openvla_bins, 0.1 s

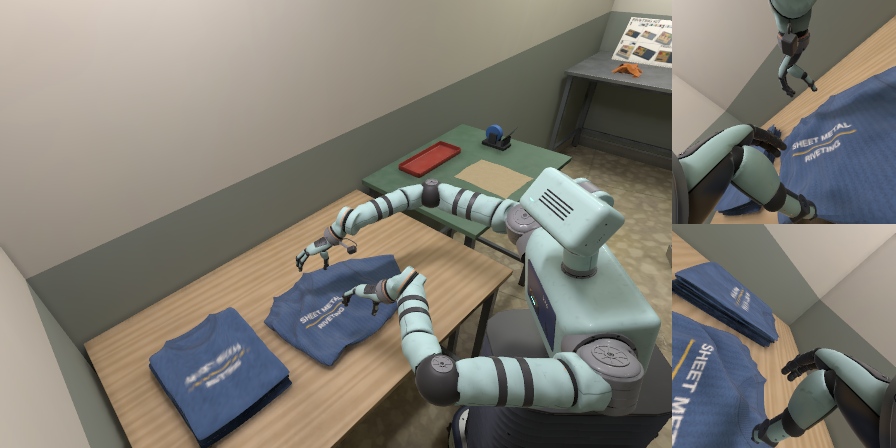R -74 140 1302, -14 81 57, -97 0 -23, 68, tips 12 -1 104, 18 80 105, 4 80 106. L 70 236 1151, -16 73 67, 92 36 -17, 69, tips 13 1 105, 18 -80 105, 4 -80 106. Base. Camera 1027, -7 -79 -61

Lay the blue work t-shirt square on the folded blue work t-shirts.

133 126 132 128 128 123 218 128 128 128 128 128 128 128 128 128 133 126 132 126 124 119 217 128 128 128 128 128 128 128 128 128 128 128 128
